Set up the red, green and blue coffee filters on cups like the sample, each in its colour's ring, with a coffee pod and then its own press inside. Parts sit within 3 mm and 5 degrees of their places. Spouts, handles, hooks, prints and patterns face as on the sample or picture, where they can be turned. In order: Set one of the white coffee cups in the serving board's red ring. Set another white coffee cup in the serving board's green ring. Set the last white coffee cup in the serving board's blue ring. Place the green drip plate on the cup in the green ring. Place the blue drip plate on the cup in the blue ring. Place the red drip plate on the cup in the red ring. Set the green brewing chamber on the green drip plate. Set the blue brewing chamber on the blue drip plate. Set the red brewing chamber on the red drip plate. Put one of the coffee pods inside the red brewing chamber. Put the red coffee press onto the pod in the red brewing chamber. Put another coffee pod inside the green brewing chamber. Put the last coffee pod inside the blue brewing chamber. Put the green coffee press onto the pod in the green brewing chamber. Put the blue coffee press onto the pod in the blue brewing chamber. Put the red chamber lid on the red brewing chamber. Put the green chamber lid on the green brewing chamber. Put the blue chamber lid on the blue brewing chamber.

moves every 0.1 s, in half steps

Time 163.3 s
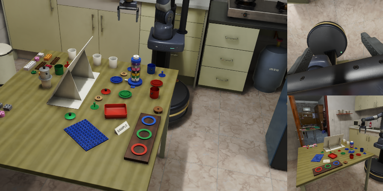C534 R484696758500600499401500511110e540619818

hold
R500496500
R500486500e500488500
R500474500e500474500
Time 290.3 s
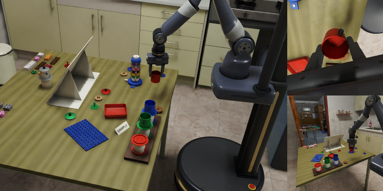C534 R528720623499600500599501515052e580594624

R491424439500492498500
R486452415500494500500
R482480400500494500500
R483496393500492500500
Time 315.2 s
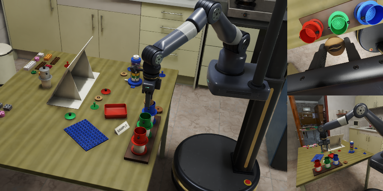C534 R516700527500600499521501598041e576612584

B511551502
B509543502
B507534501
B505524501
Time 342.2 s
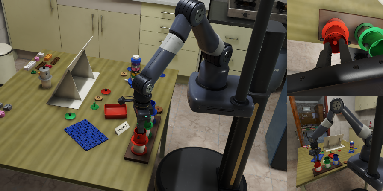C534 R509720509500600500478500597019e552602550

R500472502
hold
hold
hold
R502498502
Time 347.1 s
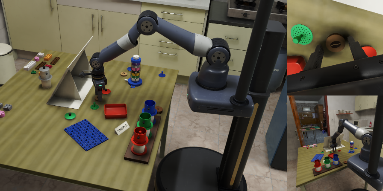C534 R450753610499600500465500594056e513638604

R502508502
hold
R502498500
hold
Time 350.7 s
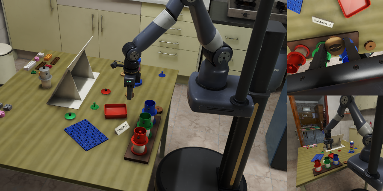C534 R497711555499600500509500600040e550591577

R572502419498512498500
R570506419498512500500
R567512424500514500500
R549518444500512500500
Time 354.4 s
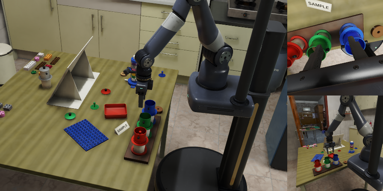C534 R509717555500600499514501599057e554590575

R473520602500490502500
R473520602502490502500
R473522602502490500500
R473522602500492500500
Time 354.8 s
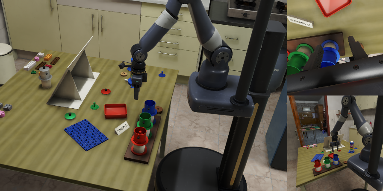C534 R503721577500600499507501600057e547592586

R473522602500492502500
R473520602502490502500
R471518603502490500500
R473518602500490500500
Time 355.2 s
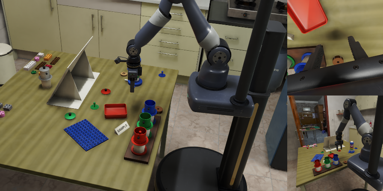C534 R497725597500600499501501600057e541596598

R473518602500490502500
R473516602502492502500
R473514600502492500500
R471514603502490500500
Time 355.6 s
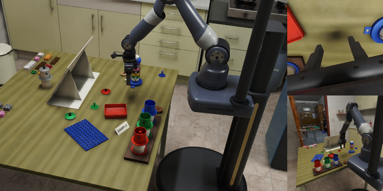C534 R490730622500600499493501600057e536602611

R473512602500490502500
R473510602500490502500
R473510602502490500500
R473510602502492500500
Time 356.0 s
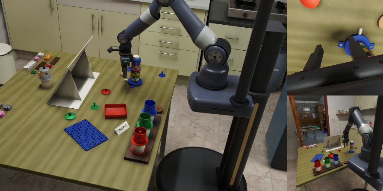C534 R483732645500600500485500599057e534610624

R476510604500492502500
R479514601500490502500
R485518600502490500500
R501528596502492500500
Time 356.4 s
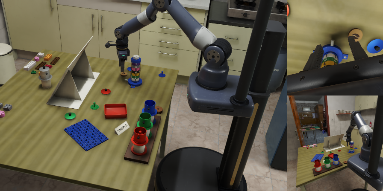C534 R479735665499600499478500598057e532621636

R518536580500492502500
R520540553500492502500
R516536525
R510522508502498500500
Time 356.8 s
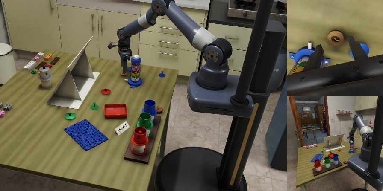C534 R482744681499600499473500596057e532629644

hold
hold
hold
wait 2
R502498498
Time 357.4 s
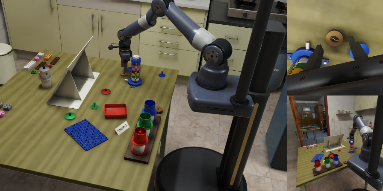C534 R482745681499600500472500596057e532629644

R501498496
hold
hold
hold
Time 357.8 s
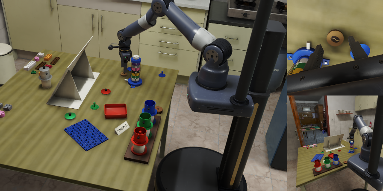C534 R482745680499600500472500596057e532629644

R502510500
R502522500
R502532500
R502532500
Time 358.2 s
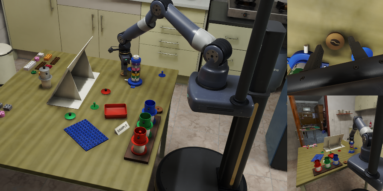C534 R482751680499600500472500596057e531632645

R502526500
R502516500
R502508500
hold
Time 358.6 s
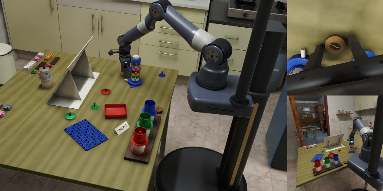C534 R482754680499600500472500596057e530635646

hold
hold
R502498498500502500497
R502498498500502500496
hold
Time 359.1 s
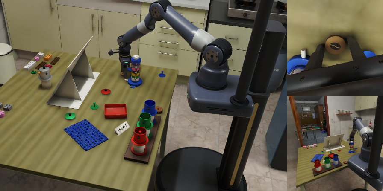C534 R482754680499600500473500596053e530635646

R502498500500500500497
hold
R502498500500500500497
hold
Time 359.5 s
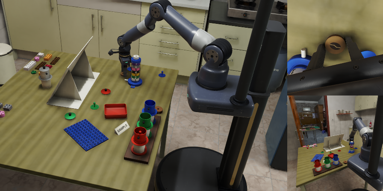C534 R482754680500600500473500596047e530635646

R502498500500498500497
hold
R500498500500500502497
hold
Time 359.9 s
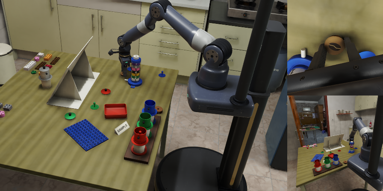C534 R482754680499600500473500596042e530635646

hold
R502488498
R502468498
R492446490
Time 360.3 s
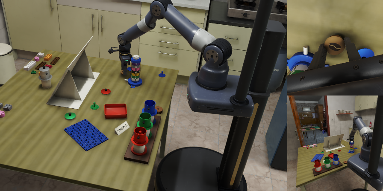C534 R482749680499600500473500596042e531633645

R474428473500498500500
R473430444500494498500
R490446418500494500500
R510464404500496500500
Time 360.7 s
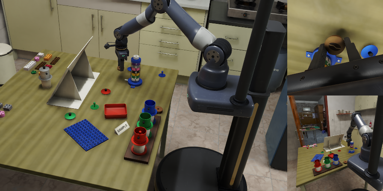C534 R477737669499600500470499595042e531622636

R527474400500496500500
R537480400500494500500
R544482400
R544482402498496500500
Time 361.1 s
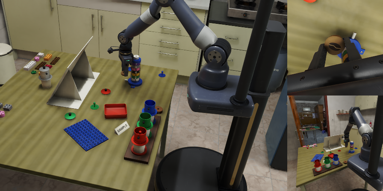C534 R486732644499600501467499594042e534610624

R544482402498494500500
R546480400
R544480402500496498500
R544478402500494498500
